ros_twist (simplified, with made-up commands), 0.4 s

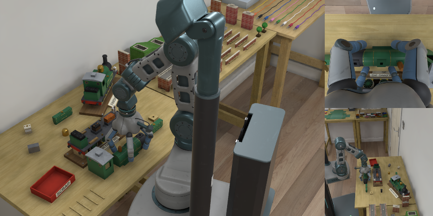R 310 -179 33, 0 0 -100, 87 49 0, 92, tips 0 -55 157, 56 0 158, 0 56 158, -56 0 158. Base. Camera -258 888 1121, 30 -74 -60, -93 -37 -1

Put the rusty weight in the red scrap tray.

twist: {linear: {x: 0.034, y: -0.019, z: 0.131}, angular: {x: 0.00, y: 0.00, z: 0.00}}
gripper: {position: 0.067}
thumb: {thumb_x: 0.000, thumb_y: 0.016, thumb_z: -0.001}
index: {index_x: -0.019, index_y: 0.000, index_z: -0.002}
middle: {middle_x: 0.000, middle_y: -0.019, middle_z: -0.002}
ring: {ring_x: 0.019, ring_y: 0.000, ring_z: -0.002}
cmd_vel: {linear: {x: 0.000, y: 0.000}, angular: {z: 0.000}}
